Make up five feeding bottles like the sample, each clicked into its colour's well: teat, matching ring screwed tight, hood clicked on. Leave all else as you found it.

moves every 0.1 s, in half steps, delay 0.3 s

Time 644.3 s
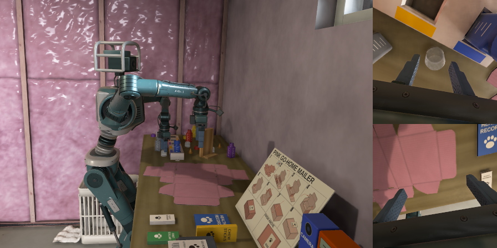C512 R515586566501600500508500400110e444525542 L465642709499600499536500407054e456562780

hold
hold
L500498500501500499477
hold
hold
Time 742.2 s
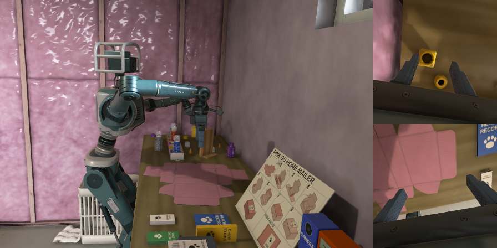C512 R515585566501600500508500400110e444526542 L516620833541591498499498400057e431580791

hold
L500502500
L500514500
L501530501
L503542500
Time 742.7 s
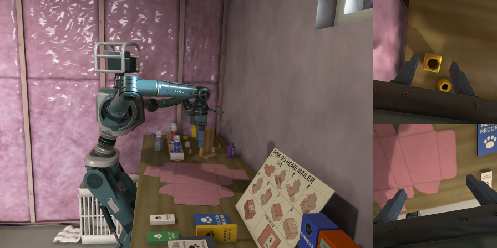C512 R515585566501600500508500400110e444526542 L518621835542591500501500400057e435579790

L500546500
L500544500
L500542500
L500534500
L500522500
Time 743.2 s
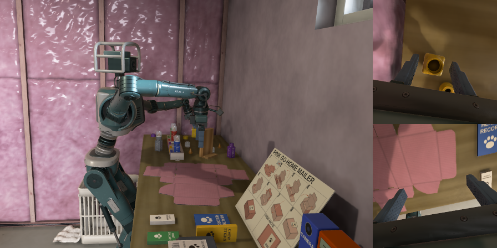C512 R515586566501600500508500400110e444526542 L518630835542591500501500400057e435582789

L500510500
hold
L500500500
L500500500500498500473
hold
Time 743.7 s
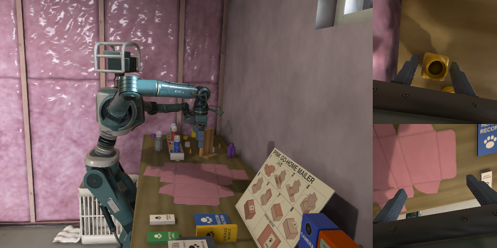C512 R515585566501600500508500400110e444526542 L518637835542591500501500400057e436585788

hold
hold
hold
hold
hold
hold
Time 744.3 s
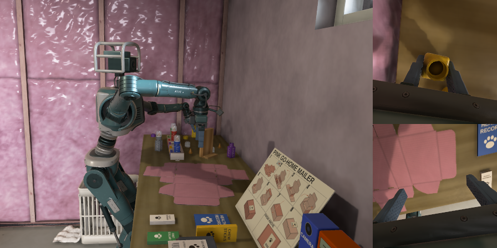C512 R515585566501600500508500400110e444526542 L518637835542591501502500400039e436585788

L498474493500504500500
L495448479500508500500
L484442446501520499500
L474452409500534500500
L469470385499542501500
L468486377499546501500
L465492374497548500500
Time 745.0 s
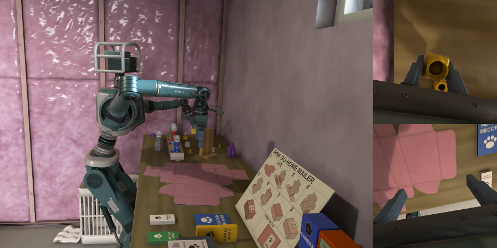C512 R515586566501600500508500400110e444526542 L515627827542591497490501400039e429583791

L465494374497548500500
L464494376497546500500
L464494376497546500500
L464492376499546501500
L465492377499546501500
